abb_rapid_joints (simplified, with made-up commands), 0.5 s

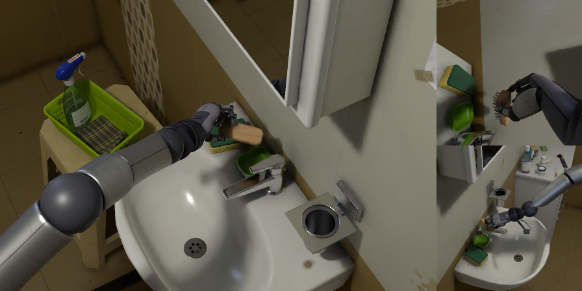R joints 126 -1 28 81 18 18 -67, 674 55 1007, 58 -8 -81, 63 67 39, 17, tips 13 20 104, 13 61 105, 5 37 54, -10 52 98. Torso joints 762. Camera 264 -722 2161, 27 52 -81, 88 -47 -2
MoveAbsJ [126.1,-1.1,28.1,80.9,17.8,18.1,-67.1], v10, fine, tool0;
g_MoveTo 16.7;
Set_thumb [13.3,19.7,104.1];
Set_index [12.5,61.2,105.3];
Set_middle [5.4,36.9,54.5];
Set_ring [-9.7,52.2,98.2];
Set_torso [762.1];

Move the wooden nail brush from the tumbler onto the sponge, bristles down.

MoveAbsJ [110.7,-18.6,18.4,47.0,8.7,-13.5,-75.0], v300, fine, tool0;
g_MoveTo 2.1;
Set_thumb [18.5,60.7,83.0];
Set_index [20.7,17.9,81.3];
Set_middle [5.4,36.9,54.4];
Set_ring [-9.8,51.7,97.6];
